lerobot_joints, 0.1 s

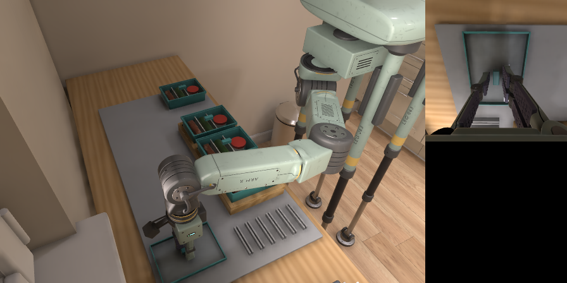R joints -59 101 85 64 82 99 -7, 796 277 37, 0 0 -100, 1 -100 0, 24. Torso joints 572. Base. Camera 897 640 715, -31 -67 -67, -90 43 0
{"j1.pos": -58.7, "j2.pos": 100.8, "j3.pos": 85.1, "j4.pos": 64.4, "j5.pos": 82.3, "j6.pos": 99.0, "j7.pos": -7.1, "grip.pos": 20, "t1.pos": 572.5, "forward.pos": 0.0, "left.pos": 0.0, "turn_left.pos": 0.0}

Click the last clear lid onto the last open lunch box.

{"j1.pos": -58.7, "j2.pos": 100.8, "j3.pos": 85.1, "j4.pos": 64.4, "j5.pos": 82.3, "j6.pos": 99.0, "j7.pos": -7.1, "grip.pos": 5, "t1.pos": 572.5, "forward.pos": 0.0, "left.pos": 0.0, "turn_left.pos": 0.0}
